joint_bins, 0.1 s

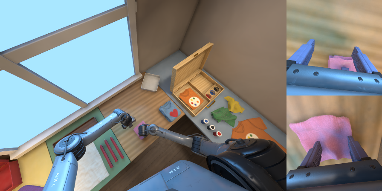R joints -5 13 -46 87 -20 -74 -36, 251 -44 28, 0 0 -100, -98 -22 0, 65. L joints 52 12 -103 72 -57 -29 -21, 367 42 57, 0 0 -100, 22 -97 0, 94. Torso joints 636. Base. Head -25 67. Camera 213 -24 966, 36 -17 -92, -42 -91 0

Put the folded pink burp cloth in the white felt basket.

129 128 127 126 129 129 128 177 128 128 128 128 128 128 128 255 128 128 128 128 128 128
